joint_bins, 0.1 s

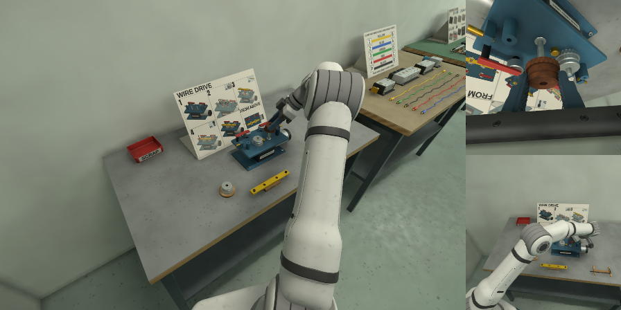R joints 29 46 71 36 70 -109, 692 -206 161, 24 50 -83, -91 42 0, 38. Torso joints 480. Base. Camera 4 130 696, 70 -18 -69, -24 -97 0

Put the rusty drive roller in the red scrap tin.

126 122 135 129 125 129 0 128 128 128 128
